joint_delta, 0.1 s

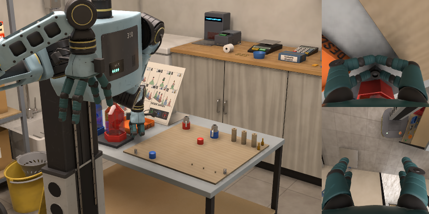R joints 108 104 -70 142 -62 115 134, 240 -340 485, 0 0 -100, 0 100 0, 112, tips 19 -66 131, 19 66 131, -19 66 131, -19 -66 131. L joints -20 -4 106 77 19 -81 20, -160 503 10, -3 -4 -100, 66 -75 0, 0, tips 19 6 108, 19 -7 108, -19 -17 108, -19 16 108. Torso joints 858. Base. Camera 880 -1137 839, -46 82 -33, 88 48 -1

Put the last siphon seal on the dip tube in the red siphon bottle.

Ri500500500m500500500r500500500 L500498500514500487504501t500499500i500501499m500502499r500498499 B500500500
